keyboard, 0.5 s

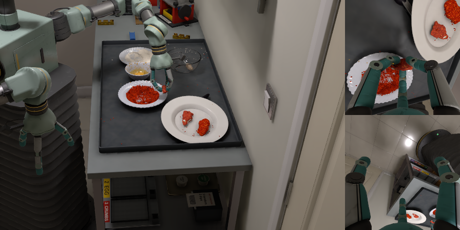R -347 879 1016, 0 100 0, -6 0 100, 142, tips 0 -82 147, 71 41 147, -71 41 147. L 4 1016 1595, 18 96 -23, 61 -29 -74, 18, tips 0 17 147, 13 -7 147, -17 -9 147. Base. Camera 1108, 2 59 81, 100 -3 0

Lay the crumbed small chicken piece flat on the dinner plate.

L> d96 f2 s56 i5 q30 j10 x15
